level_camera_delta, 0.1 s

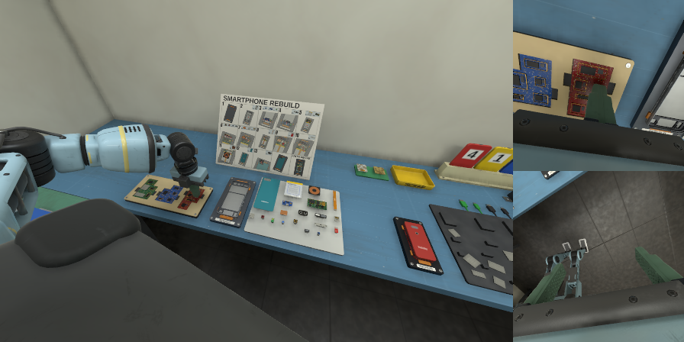R 459 239 -44, 0 100 0, 88 0 -48, 110. L -223 531 449, 0 100 0, 97 0 -26, 0. Base. Head 29 43. Camera 1381, 0 68 73, 100 0 0

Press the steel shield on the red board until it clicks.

L500504500 B500500500
